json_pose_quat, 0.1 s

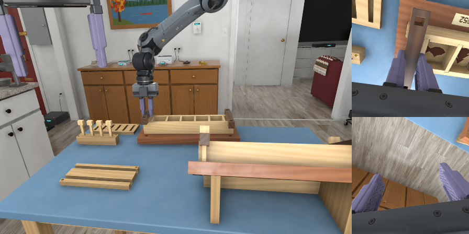R 317 47 1227, 0 0 -100, 0 100 0, 94. L -139 319 946, 6 -5 -100, 55 84 0, 21. Base. Camera 680 42 1263, -83 41 -37, 46 89 -5
{"right": {"position": [0.317, 0.047, 1.227], "rotation": [0.000, 0.000, -1.000, 0.000], "gripper": 0.094}, "left": {"position": [-0.139, 0.319, 0.946], "rotation": [0.038, 0.285, 0.958, -0.013], "gripper": 0.021}, "base": [0.000, 0.000, 0.000]}

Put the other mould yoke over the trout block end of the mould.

{"right": {"position": [0.317, 0.046, 1.227]}, "left": {"position": [-0.138, 0.318, 0.942], "rotation": [0.017, 0.285, 0.958, -0.008], "gripper": 0.000}}
